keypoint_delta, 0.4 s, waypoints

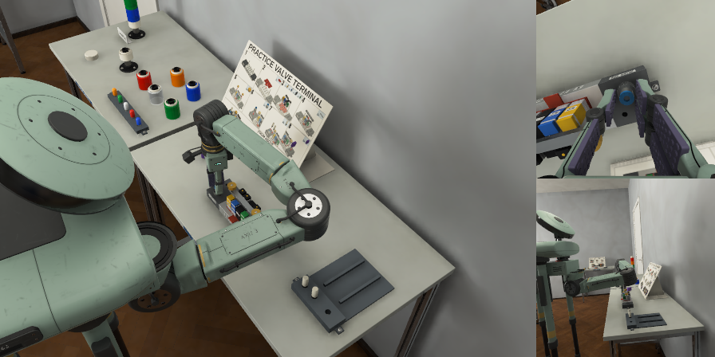R -134 1048 1008, 0 100 0, -28 0 96, 24. Base. Camera 1115, 1 71 70, 100 -1 0

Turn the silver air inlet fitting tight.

R500501501529499528470499472 B500500500
